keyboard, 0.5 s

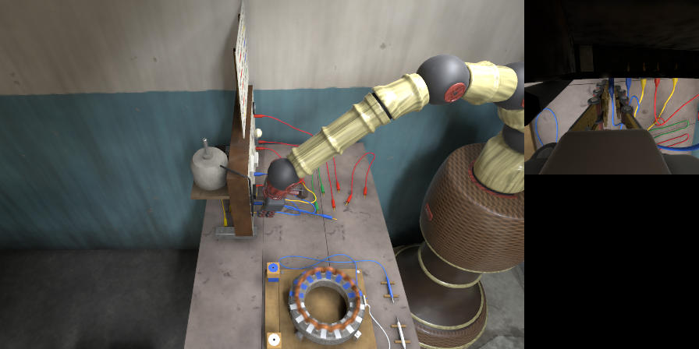R -20 901 688, -19 93 30, -1 -31 95, 10. Base. Camera 984, -2 73 69, 100 3 0

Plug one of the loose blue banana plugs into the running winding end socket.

> a17 r4 s1 q1 j3 x10
